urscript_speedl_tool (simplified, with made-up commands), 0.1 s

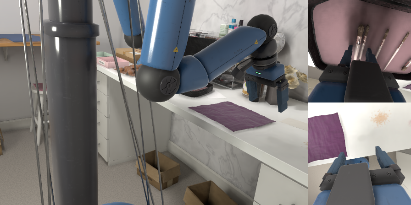R 351 242 776, 32 93 19, 51 0 -86, 94. L 85 353 1423, 0 100 0, 73 0 -68, 43. Base. Camera 1126, 2 32 95, 100 -6 0

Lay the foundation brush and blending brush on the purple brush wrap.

right: speedl(in_tool([0.000, 0.000, 0.000, 0.00, 0.00, 0.00]), a=5)
right: rq_move(1)
left: speedl(in_tool([0.001, 0.000, 0.016, 0.00, 0.00, 0.00]), a=5)
left: rq_move(138)
set_base([0.000, 0.000, 0.00])
